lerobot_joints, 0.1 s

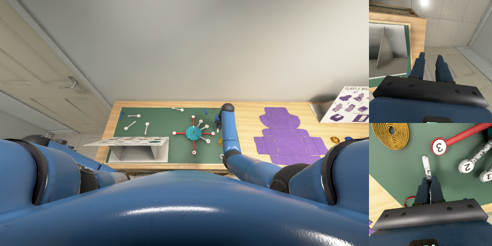R joints 6 15 75 0 -89 8, 526 -263 64, 1 0 -100, 24 97 0, 10. L joints 64 7 125 0 -112 -69, 258 592 284, 14 30 -94, 5 95 31, 28. Torso joints 822. Base. Head 0 62. Camera 94 -1 909, 47 0 -88, 0 -100 0
{"right_j1.pos": 6.1, "right_j2.pos": 15.0, "right_j3.pos": 74.9, "right_j4.pos": 0.1, "right_j5.pos": -89.4, "right_j6.pos": 7.7, "right_grip.pos": 10, "left_j1.pos": 64.4, "left_j2.pos": 7.0, "left_j3.pos": 124.7, "left_j4.pos": -0.4, "left_j5.pos": -112.3, "left_j6.pos": -68.6, "left_grip.pos": 30, "t1.pos": 822.3, "forward.pos": 0.0, "left.pos": 0.0, "turn_left.pos": 0.0, "pan.pos": 0.0, "tilt.pos": 61.8}

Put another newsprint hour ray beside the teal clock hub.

{"right_j1.pos": 4.0, "right_j2.pos": 10.9, "right_j3.pos": 81.3, "right_j4.pos": 0.1, "right_j5.pos": -92.4, "right_j6.pos": 30.9, "right_grip.pos": 0, "left_j1.pos": 57.4, "left_j2.pos": 12.2, "left_j3.pos": 113.6, "left_j4.pos": -1.0, "left_j5.pos": -112.6, "left_j6.pos": -68.4, "left_grip.pos": 30, "t1.pos": 822.3, "forward.pos": 0.1, "left.pos": -0.1, "turn_left.pos": 0.0, "pan.pos": 0.0, "tilt.pos": 61.8}
